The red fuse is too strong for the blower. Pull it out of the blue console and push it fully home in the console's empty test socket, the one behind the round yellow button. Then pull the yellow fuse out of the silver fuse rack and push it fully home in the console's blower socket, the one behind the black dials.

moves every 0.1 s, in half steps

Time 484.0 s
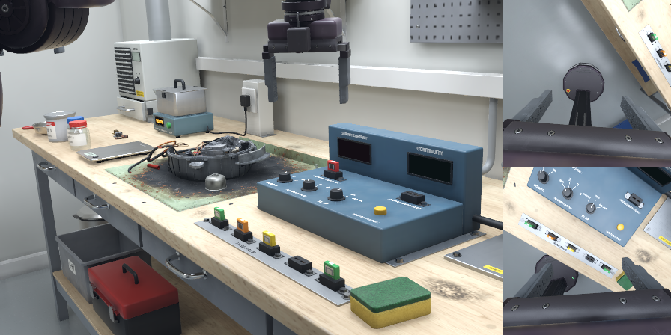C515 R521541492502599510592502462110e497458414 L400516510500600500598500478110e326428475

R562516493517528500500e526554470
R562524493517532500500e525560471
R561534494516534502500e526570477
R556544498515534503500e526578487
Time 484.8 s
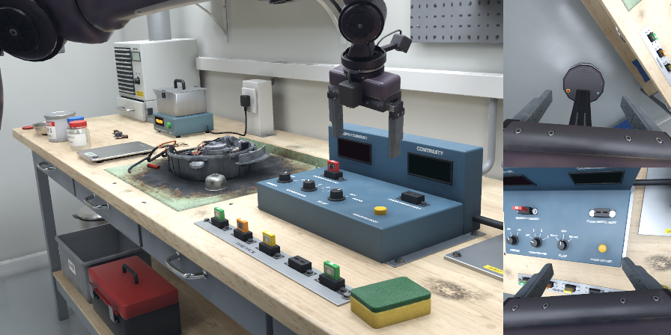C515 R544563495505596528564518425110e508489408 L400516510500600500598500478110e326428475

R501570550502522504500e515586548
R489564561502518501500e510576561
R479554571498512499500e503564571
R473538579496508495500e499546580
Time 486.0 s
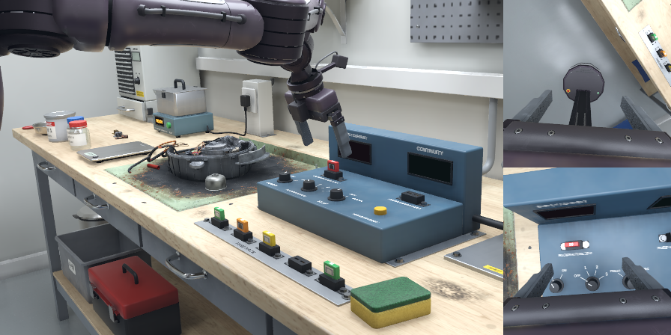C515 R532572543529593523554504416110e504508453 L400516510500600500598500478110e326428475

R490466535500500486500e484486540
R491472526501500488500e487490528
R494482515500500493500e490494520
R495490507e493498513
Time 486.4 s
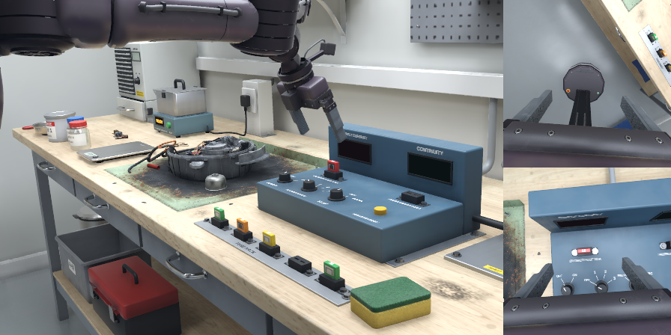C515 R531567549535591523555500416110e501506459 L400516510500600500598500478110e326428475

Re496496509
hold
hold
hold
hold
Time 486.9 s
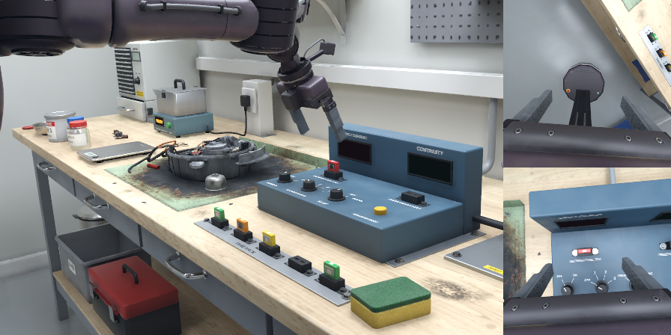C515 R531567549535591523554500416110e501505459 L400516510500600500598500478110e326428475

hold
R495496497
R495496494
hold
hold
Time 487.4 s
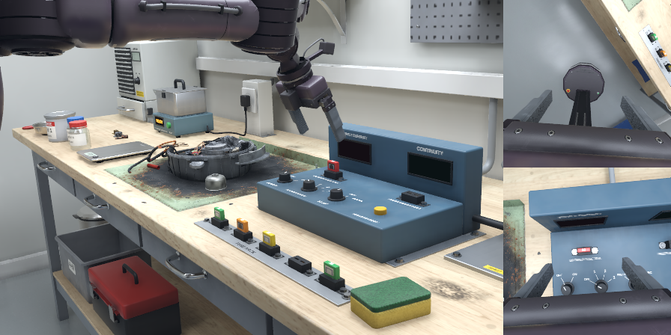C515 R531567548535591523554500416110e502505459 L400516510500600500598500478110e326428475

hold
R502508504500500500460
R507520510500500500460
R513530512500500500460
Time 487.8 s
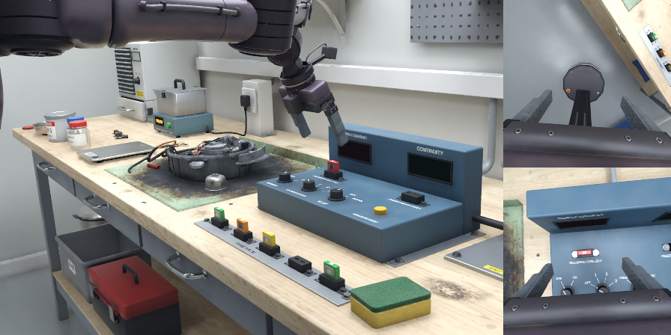C515 R532570550535591523554500416110e501506460 L400516510500600500598500478110e326428475

R517536514
R517540514501500498460
R514538515501500498460
R510534510501500498468
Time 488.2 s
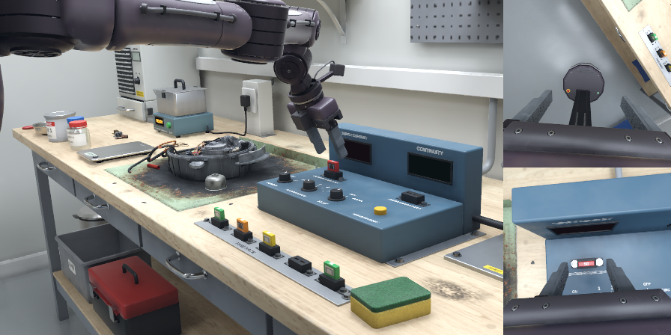C515 R537579554535591523554500416053e498509465 L400516510500600500598500478110e326428475

R504530505
R502524501
R498518499
R497512498
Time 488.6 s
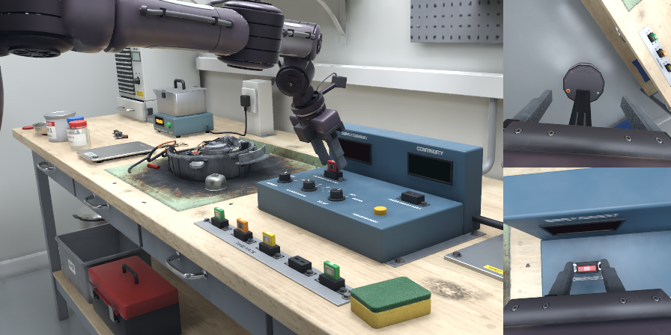C515 R537585555536591523554500416042e496511466 L400516510500600500598500478110e326428475

R495506497
hold
hold
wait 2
R497498498500502500473
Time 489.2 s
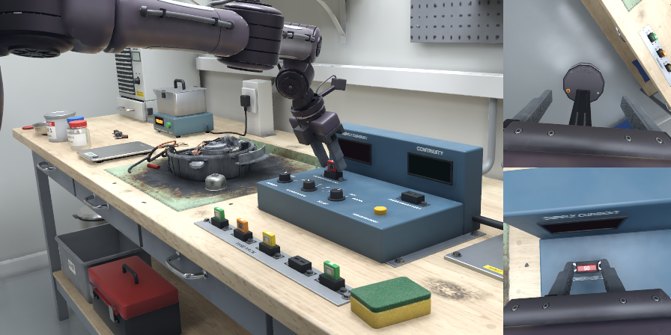C515 R537586555536591523554500416042e496512466 L400516510500600500598500478110e326428475

hold
R497496498
hold
hold
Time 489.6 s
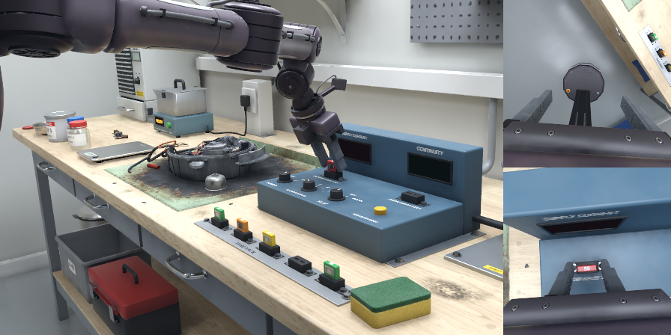C515 R537586555536591522554500416042e496512466 L400516510500600500598500478110e326428475

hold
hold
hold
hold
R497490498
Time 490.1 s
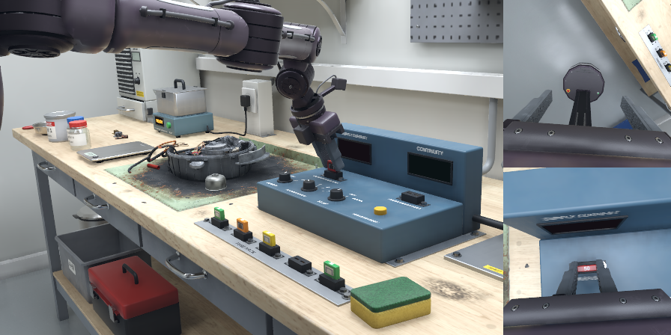C515 R537586555536591522554500416028e496512466 L400516510500600500598500478110e326428475

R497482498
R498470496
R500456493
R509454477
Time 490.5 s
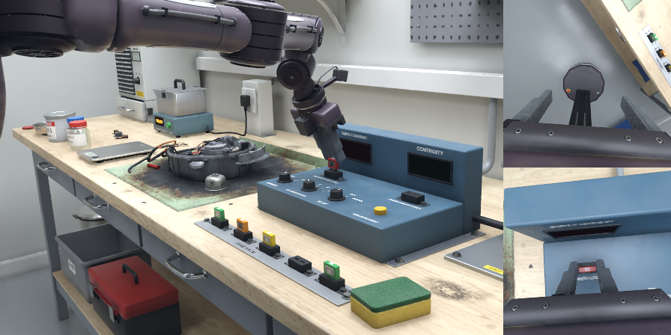C515 R538580554536591523554500416030e497510466 L400516511500600500598500478110e326428475

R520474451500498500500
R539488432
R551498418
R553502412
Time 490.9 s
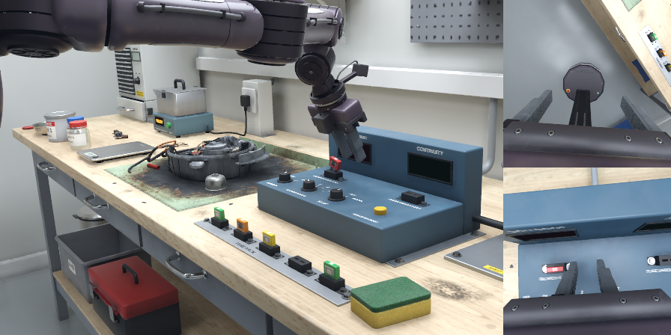C515 R548578538536591523554500416026e504509453 L400516510500600500598500478110e326428475

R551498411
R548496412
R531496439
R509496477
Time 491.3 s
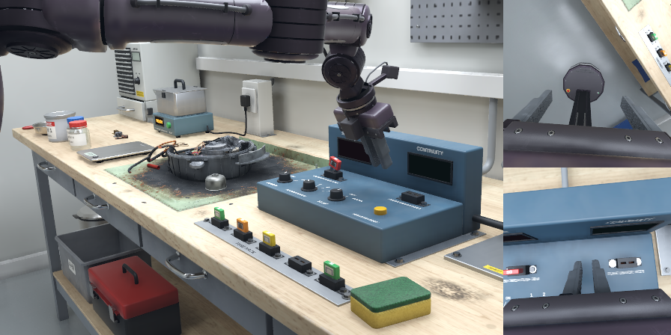C515 R557578523535591523554500416015e509507437 L400516510500600500598500478110e326428475

hold
hold
R493490507502500501529
R484482516505500503500
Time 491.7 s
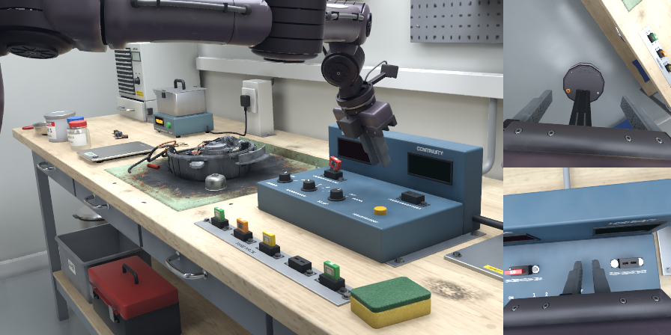C515 R556577525535591524554501416015e509507438 L400516511500600500598500478110e326428475

R473484535509500504500
R463490552509500504500
R457494560508500506500
R457496563510500507500
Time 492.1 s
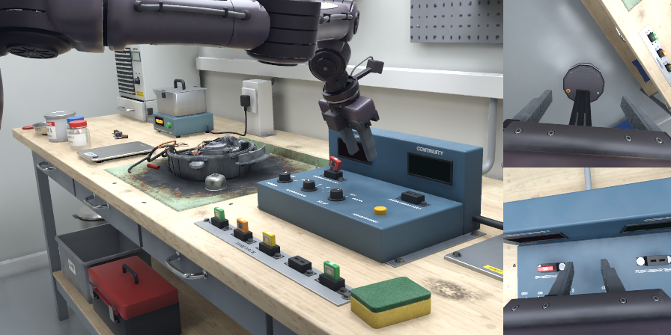C515 R548575537531590530554509416045e507508444 L400516510500600500598500478110e326428475

R459498561511500505500
R459500557511500505500
R460506553510500507500 L496498495
R466510544510500507500
